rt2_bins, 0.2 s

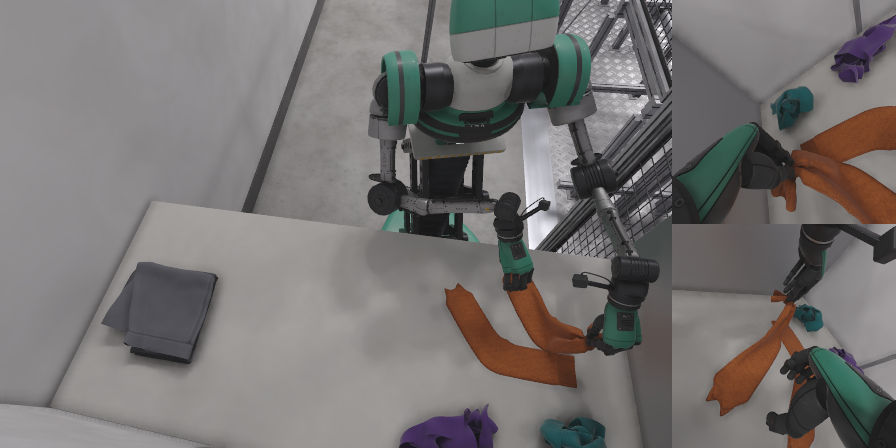R 445 68 950, 0 0 -100, 96 28 0, 57, tips 14 10 124, 21 83 126, 4 82 126, -13 82 122, -28 85 109. L 643 200 976, -1 1 -100, -99 11 1, 0, tips 15 -39 126, 21 -53 126, 3 -50 125, -13 -47 122, -27 -49 110. Base. Camera 818 -356 1950, -49 -4 -87, 5 100 -8

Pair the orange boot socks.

0 127 139 119 128 128 124 107 129 129 129 128 127 128 128 128 128 128 128 128 128 128 128 128 128 128 128 128 128 255 128 128 128 128 128 128 128 128 128 128 128 128 128 128 128 128 128 128
